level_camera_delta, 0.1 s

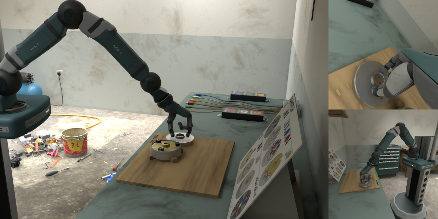R 64 517 1305, 0 100 0, 100 0 4, 27, tips 15 18 125, 15 75 126, 6 44 74. Base. Camera 1382, 0 31 95, 100 0 0

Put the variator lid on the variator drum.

R500502500500500500501t500500500i500500500m500500500 B500500500
